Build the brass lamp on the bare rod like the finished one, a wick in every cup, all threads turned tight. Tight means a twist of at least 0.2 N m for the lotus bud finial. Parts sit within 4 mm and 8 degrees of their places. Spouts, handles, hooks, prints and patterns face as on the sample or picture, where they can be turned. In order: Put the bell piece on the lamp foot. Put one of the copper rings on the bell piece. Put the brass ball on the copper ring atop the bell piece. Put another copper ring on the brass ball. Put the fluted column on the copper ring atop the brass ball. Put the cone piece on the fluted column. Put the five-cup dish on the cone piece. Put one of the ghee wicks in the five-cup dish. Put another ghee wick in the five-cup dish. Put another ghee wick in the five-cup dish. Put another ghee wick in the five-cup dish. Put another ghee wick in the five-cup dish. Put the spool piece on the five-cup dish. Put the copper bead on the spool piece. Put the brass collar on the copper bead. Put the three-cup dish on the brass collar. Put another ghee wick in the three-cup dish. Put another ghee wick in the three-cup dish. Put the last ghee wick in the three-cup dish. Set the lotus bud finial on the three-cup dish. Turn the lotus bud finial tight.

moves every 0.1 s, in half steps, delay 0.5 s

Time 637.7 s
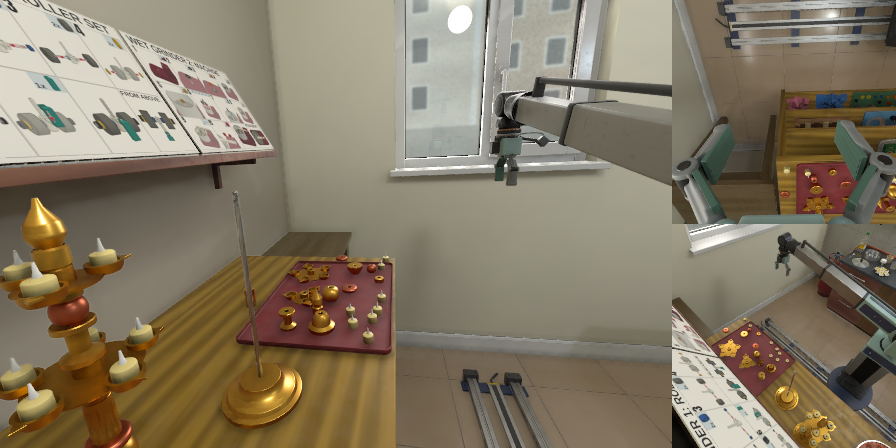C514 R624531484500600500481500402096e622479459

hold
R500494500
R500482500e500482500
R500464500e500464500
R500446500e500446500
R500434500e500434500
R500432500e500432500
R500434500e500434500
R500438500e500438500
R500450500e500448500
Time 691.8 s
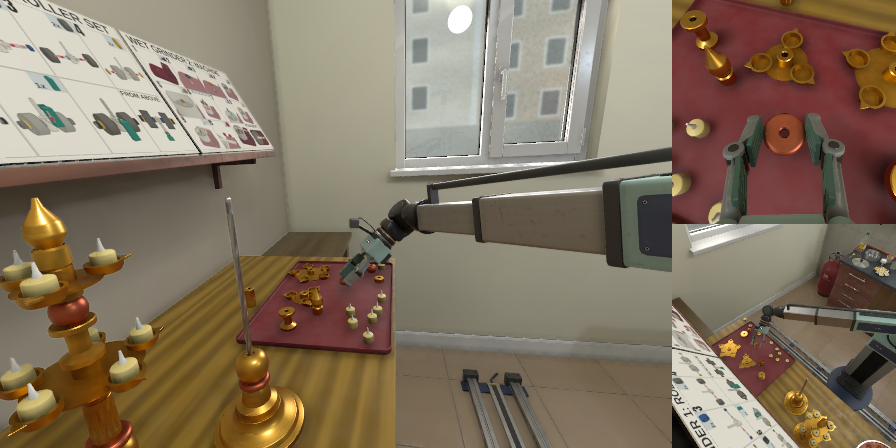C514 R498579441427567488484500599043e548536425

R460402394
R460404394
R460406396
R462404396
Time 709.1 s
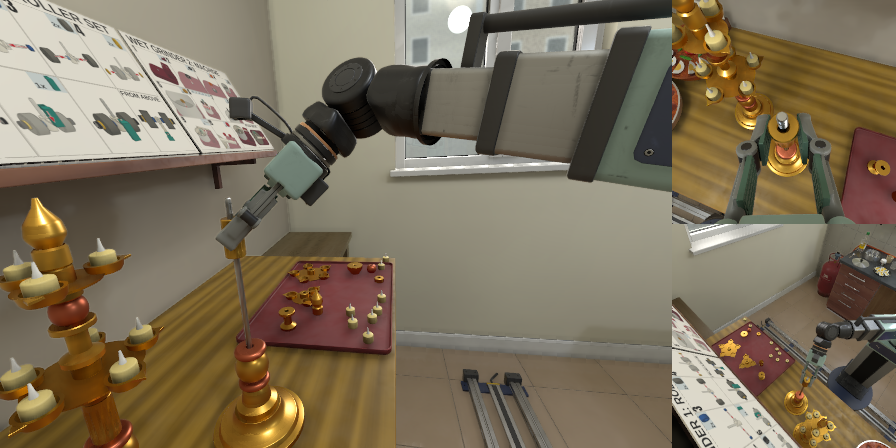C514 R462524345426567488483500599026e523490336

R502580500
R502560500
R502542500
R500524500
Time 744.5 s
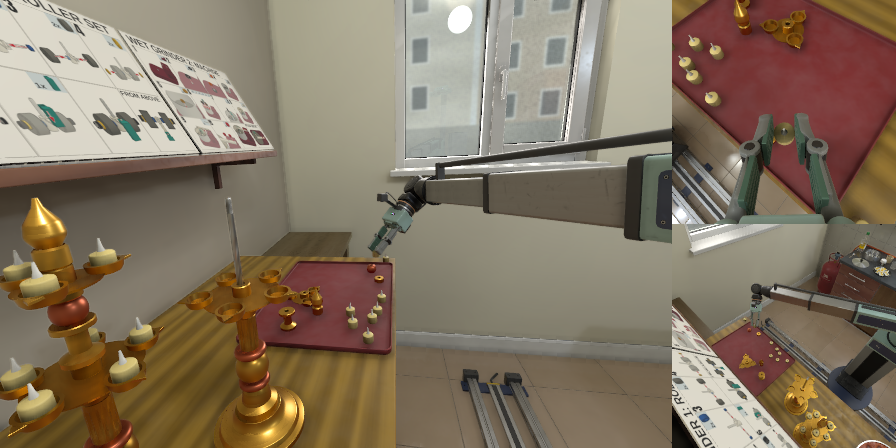C514 R521569462435567463451500587021e562528456

R450454370
R452454370
R452454370
R452454370
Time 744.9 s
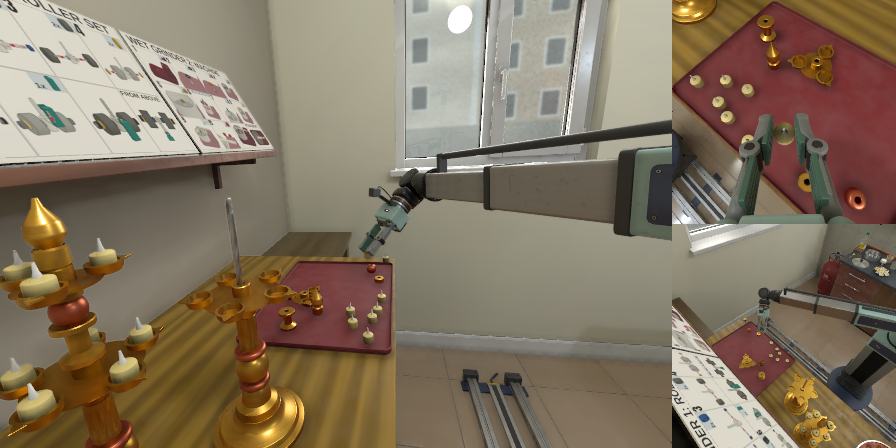C514 R512562441435567464451500587021e555521435

R450454368
R450454370
R450456370
R452454370
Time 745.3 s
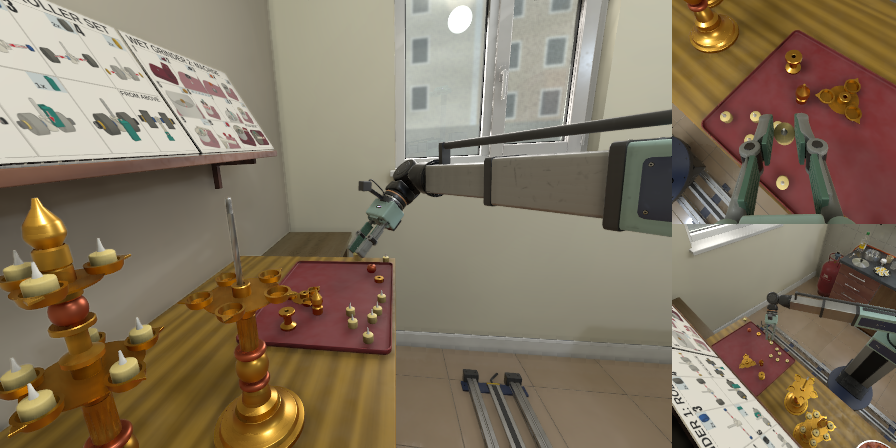C514 R504554419435567464451500587021e549514414

R451454368
R450454368
R450454368
R450454368500500500500
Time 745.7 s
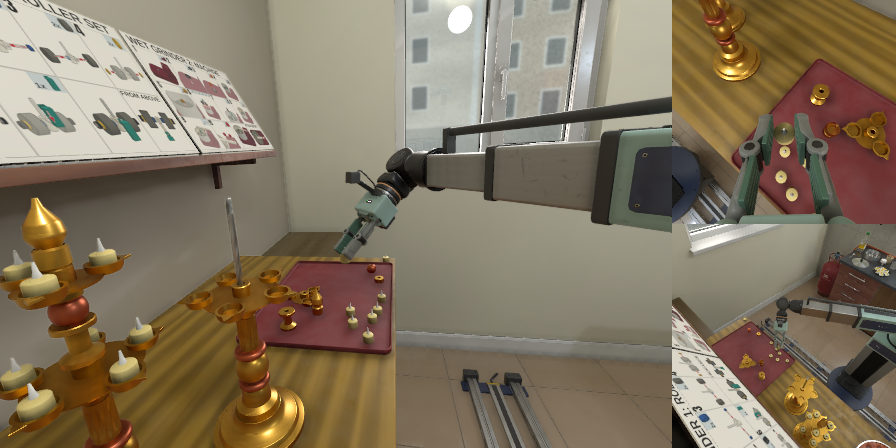C514 R496547398435567464451500587021e543508394

R452456370
R452456372
R453460375
R460472393
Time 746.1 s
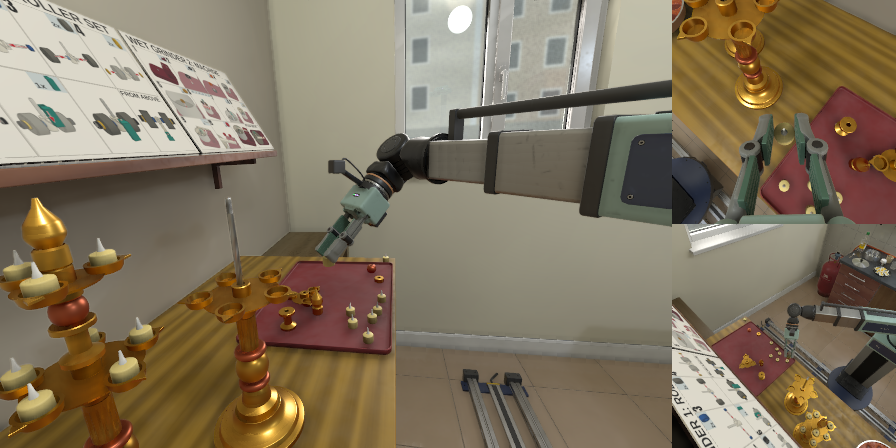C514 R488539377435567463451500587021e537501374

R469488415
R481502447
R490510474
R496510491
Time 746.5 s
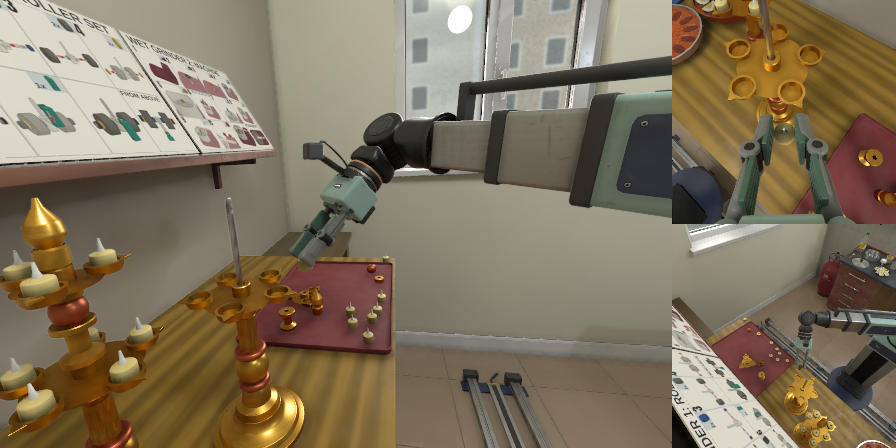C514 R480532356436567464451500587021e532495354

hold
hold
hold
hold
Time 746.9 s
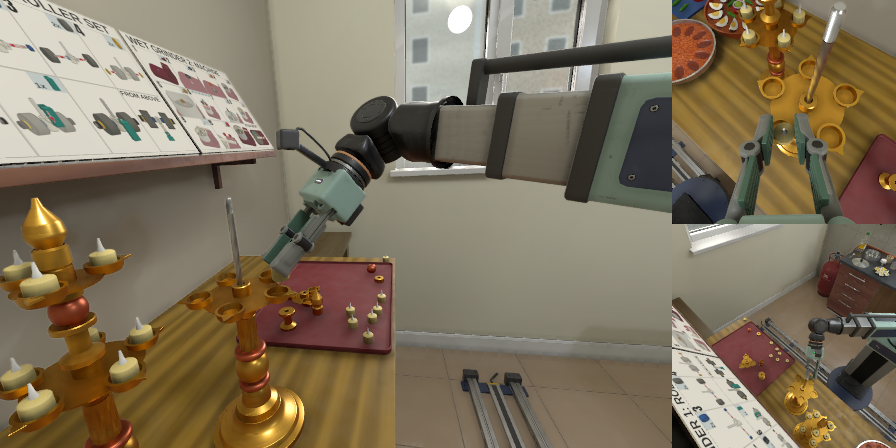C514 R476530343435567464451500587021e529495345

R500504500
R500508500
R500516500
R500520500
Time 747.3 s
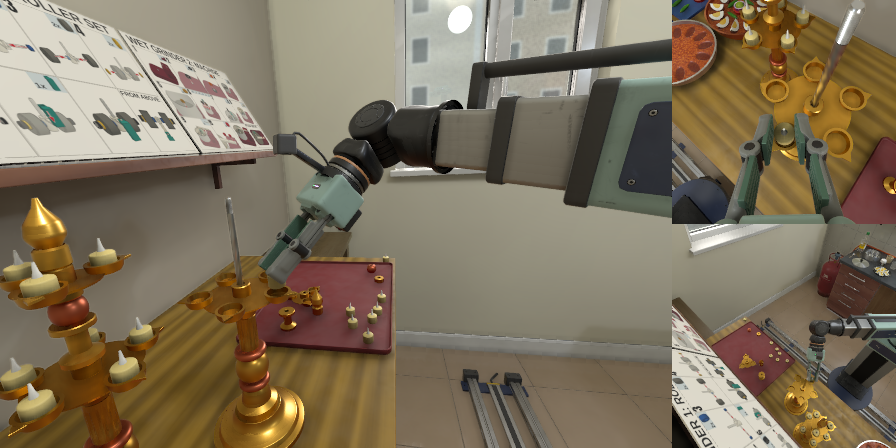C514 R475531342435567463451500587021e529495344

R500518500
R500512500500500500510
hold
hold
hold
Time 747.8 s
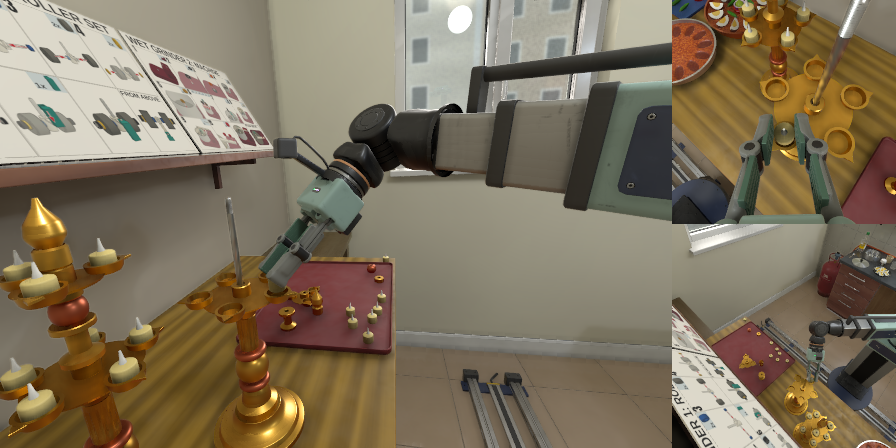C514 R475533342435567463451500587021e529497344

hold
hold
R505492503
R512484507
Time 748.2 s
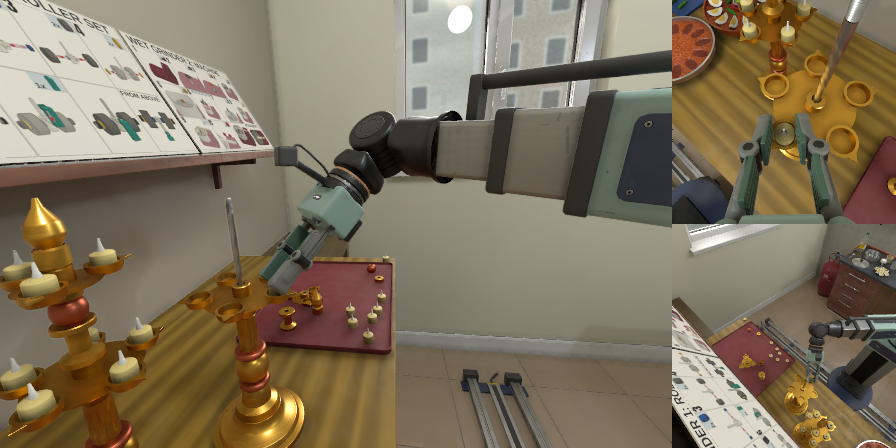C514 R475535342435567463451500587032e529498344

R524478521500500500503
R535478535
R545498557
R551522576
R556550594
R556564606
